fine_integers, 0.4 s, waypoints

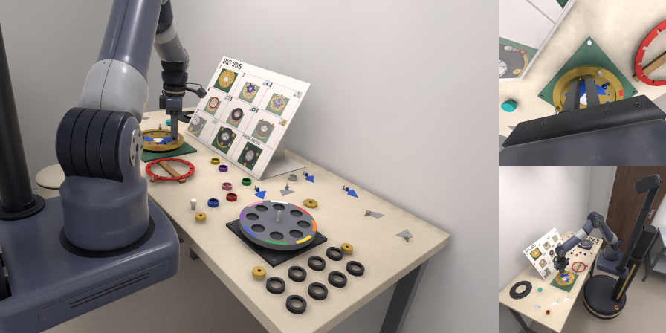R 404 400 54, -1 0 -100, -49 -87 0, 14. Base. Camera -108 -571 468, 59 68 -43, 78 -62 9
40417,40011,5370,30377,-7931,-81,1401,0,0,0

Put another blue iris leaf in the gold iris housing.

42341,33980,8515,31145,-4428,164,1401,9,3,-2
